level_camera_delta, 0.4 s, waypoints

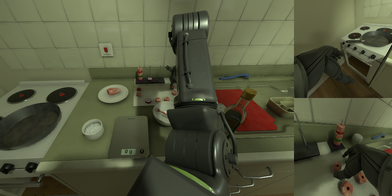R 187 443 685, -29 91 29, 72 1 70, 34, tips 13 7 105, 13 72 106, 5 36 62, -8 34 55, -18 33 49. L -501 287 -118, 17 88 44, 93 0 -37, 72, tips 13 3 104, 18 -82 105, 4 -82 105, -11 -82 102, -23 -83 89. Base. Head -58 40. Camera 499, 0 64 77, 100 0 0

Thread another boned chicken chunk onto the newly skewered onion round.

R502504502500500500501t500501500i500499500m500500500r500500499l500500501 L499500500i500500500m500499500l500500500 E500500
